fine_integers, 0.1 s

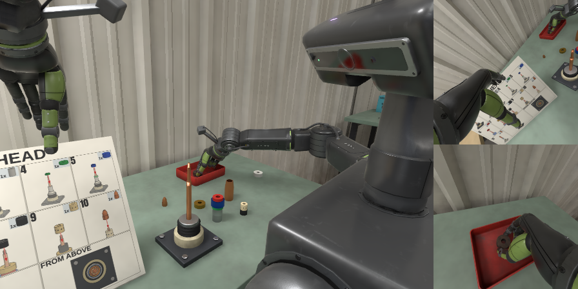R 684 -272 19, 32 37 -87, 76 -65 0, 18, tips 16 23 124, 15 67 125, 7 45 62, -10 43 56, -22 42 51. L 411 244 318, 2 0 -100, -94 34 -1, 96, tips 15 12 123, 21 -106 124, 4 -106 125, -13 -107 122, -28 -104 102. Base. Camera -25 335 429, 68 -67 -30, -70 -72 3
68404,-27211,1900,-25921,-11894,-6819,1761,1564,2320,12399,1505,6690,12512,655,4471,6228,-995,4339,5565,-2169,4227,5113,41119,24435,31798,-18030,25553,-116,9600,1503,1199,12309,2110,-10566,12424,395,-10620,12530,-1255,-10690,12154,-2813,-10438,10222,0,0,0

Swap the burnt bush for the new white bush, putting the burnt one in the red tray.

68440,-27127,2864,-25916,-11898,-6827,1685,1564,2220,12399,1505,6790,12512,653,4474,6219,-1007,4366,5535,-2127,4231,5130,41104,24442,31805,-18025,25547,-132,9600,1502,1196,12309,2112,-10564,12424,395,-10618,12530,-1257,-10691,12154,-2814,-10437,10222,-13,13,0
